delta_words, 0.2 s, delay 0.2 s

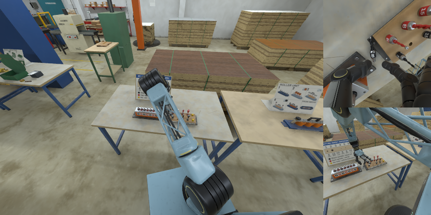R 49 835 765, 8 96 -28, 66 -26 -70, 25, tips 0 -26 175, 30 124 158, 0 23 178, -30 123 159. Camera 908, 0 71 71, 100 0 0

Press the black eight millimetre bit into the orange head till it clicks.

R right 1 down 37 cw 1 close 7t500501500i500501499m500500500r500502498
